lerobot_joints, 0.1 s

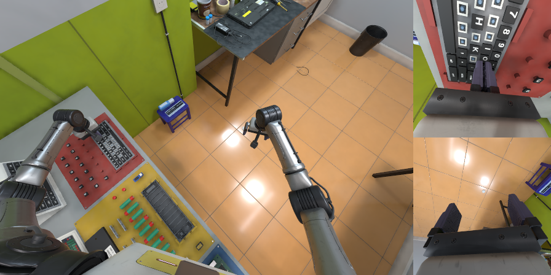R joints 37 14 -42 73 33 -95 33, 565 -139 58, 0 0 -100, 0 100 0, 94. L joints -1 54 -1 73 56 -78 46, 366 632 28, 0 0 -100, -86 51 0, 3. Torso joints 453. Camera 214 14 773, 35 9 -93, 26 -97 0
{"right_j1.pos": 37.5, "right_j2.pos": 13.9, "right_j3.pos": -41.8, "right_j4.pos": 72.9, "right_j5.pos": 33.3, "right_j6.pos": -94.9, "right_j7.pos": 33.3, "right_grip.pos": 100, "left_j1.pos": -1.3, "left_j2.pos": 54.0, "left_j3.pos": -1.5, "left_j4.pos": 73.3, "left_j5.pos": 55.8, "left_j6.pos": -78.0, "left_j7.pos": 46.2, "left_grip.pos": 4, "t1.pos": 452.8}

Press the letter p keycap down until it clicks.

{"right_j1.pos": 37.5, "right_j2.pos": 14.0, "right_j3.pos": -41.8, "right_j4.pos": 72.9, "right_j5.pos": 33.3, "right_j6.pos": -94.9, "right_j7.pos": 33.3, "right_grip.pos": 100, "left_j1.pos": -1.3, "left_j2.pos": 54.0, "left_j3.pos": -1.5, "left_j4.pos": 73.3, "left_j5.pos": 55.8, "left_j6.pos": -78.0, "left_j7.pos": 46.2, "left_grip.pos": 0, "t1.pos": 452.8}
